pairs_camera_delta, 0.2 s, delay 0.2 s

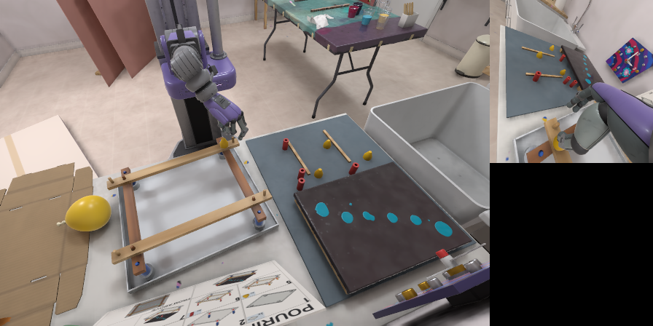R -38 -99 727, 4 64 77, 87 35 -34, 48, tips 15 16 122, 24 79 123, 7 79 123, -8 31 78, -18 32 70. Base. Camera 639, -3 -64 -76

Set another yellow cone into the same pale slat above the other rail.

position x=+102 y=-12 z=+11 rotation rx=+0.0 ry=+6.7 rz=+8.1 grip=+1 thumb thumb_x=+0 thumb_y=-1 thumb_z=+0 index index_x=+0 index_y=+0 index_z=+0 middle middle_x=+0 middle_y=+0 middle_z=+0 ring ring_x=+0 ring_y=+0 ring_z=-1 little little_x=+1 little_y=+0 little_z=+0 | base forward=+0 left=+0 turn_left=+0.0
